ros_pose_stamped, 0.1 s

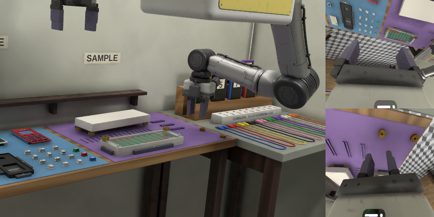R 335 -396 70, 0 0 -100, -97 -26 0, 33. L 420 51 332, 0 0 -100, 0 -100 0, 94. Base. Camera -563 778 405, 65 -73 -22, -73 -68 9
right_pose: {position: {x: 0.3346, y: -0.3958, z: 0.0700}, orientation: {x: 0.793, y: -0.609, z: -0.002, w: 0.000}}
right_gripper: {position: 0.0325}
left_pose: {position: {x: 0.4199, y: 0.0511, z: 0.3323}, orientation: {x: 1.000, y: 0.000, z: 0.000, w: 0.000}}
left_gripper: {position: 0.0940}
base: {forward: 0.0000, left: 0.0000, turn_left: 0.000}

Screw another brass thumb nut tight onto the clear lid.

right_pose: {position: {x: 0.3328, y: -0.4261, z: 0.0640}, orientation: {x: 0.793, y: -0.609, z: -0.001, w: 0.002}}
left_pose: {position: {x: 0.4202, y: 0.0513, z: 0.3328}, orientation: {x: 1.000, y: 0.000, z: 0.000, w: 0.000}}
base: {forward: 0.0001, left: 0.0001, turn_left: 0.000}
